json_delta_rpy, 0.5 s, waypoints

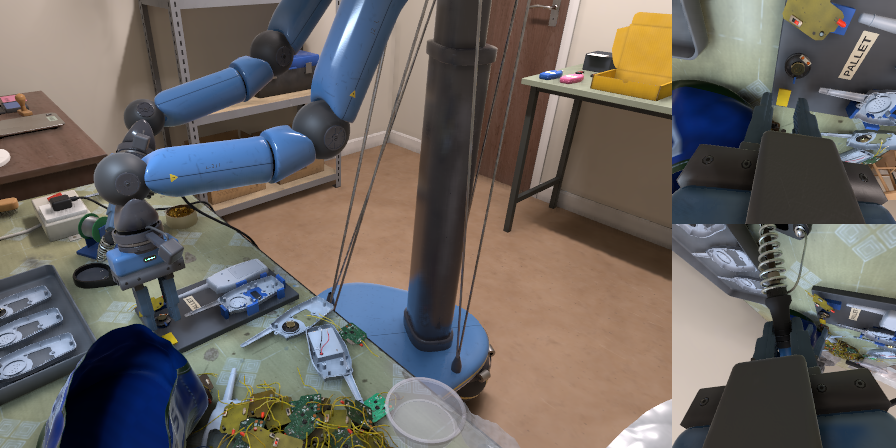R 583 254 127, 17 74 -65, -82 -27 -51, 18. L 491 434 57, -9 16 -98, -86 -51 0, 27. Base. Camera 301 1057 552, -12 -87 -49, -99 14 0

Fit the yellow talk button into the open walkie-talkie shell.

{"right": {"position": {"x": -100.6, "y": -24.9, "z": 0.2}, "rotation": {"roll": 0.0, "pitch": 0.0, "yaw": 33.7}, "grip": 0.11}, "left": {"position": {"x": -0.1, "y": 0.0, "z": 0.0}}, "base": {"forward": -0.1, "left": -0.1, "turn_left": 0.0}}
